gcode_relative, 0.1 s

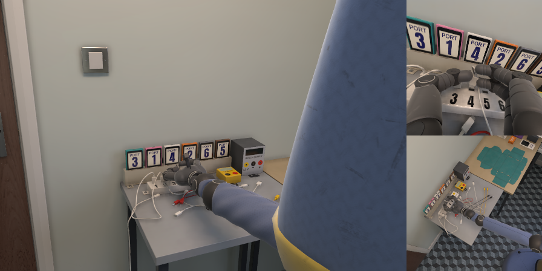R 960 -433 74, 91 -37 -19, -34 -92 17, 5, tips 0 -14 158, 15 11 159, -15 15 160. Base. Camera 48 349 602, 67 -67 -31, -70 -72 4

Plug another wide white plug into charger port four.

G91 G1 X-0.2 Y-0.1 Z-0.5 A0.0 B0.0 C2.9 S0.0
